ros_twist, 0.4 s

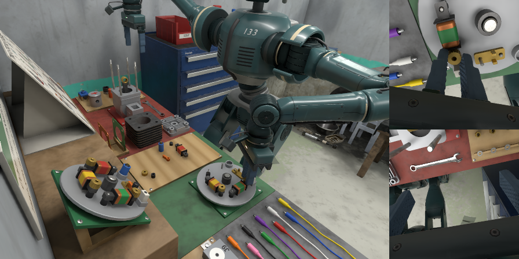R 356 -322 259, 0 0 -100, 0 -100 0, 110. L 365 333 59, 0 -1 -100, -45 -89 0, 17. Base. Camera 805 614 525, -54 -64 -54, -78 62 5

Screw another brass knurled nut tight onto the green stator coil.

right_twist: {linear: {x: 0.000, y: 0.000, z: 0.000}, angular: {x: 0.00, y: 0.00, z: 0.00}}
right_gripper: {position: 0.110}
left_twist: {linear: {x: 0.000, y: -0.002, z: 0.000}, angular: {x: 0.00, y: 0.00, z: -0.24}}
left_gripper: {position: 0.000}
cmd_vel: {linear: {x: 0.000, y: 0.000}, angular: {z: 0.000}}
